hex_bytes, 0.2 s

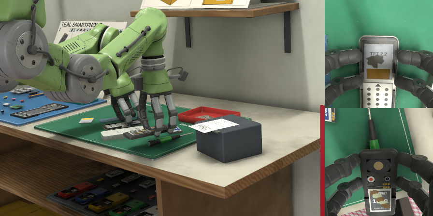R -37 372 1309, 0 100 0, 43 0 -90, 43, tips 18 -30 146, 18 30 146, -18 30 146, -18 -29 146. L -118 408 1518, 21 97 9, 37 0 -93, 39, tips 18 28 131, 18 -27 131, -18 -28 131, -18 28 131. Base. Camera 1245, -2 24 97, 100 7 0

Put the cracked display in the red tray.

800800800800800800C6380080080080080080080080080080080080080C80181D8077D17F5B0B800800800800800800800800800800800800800800800
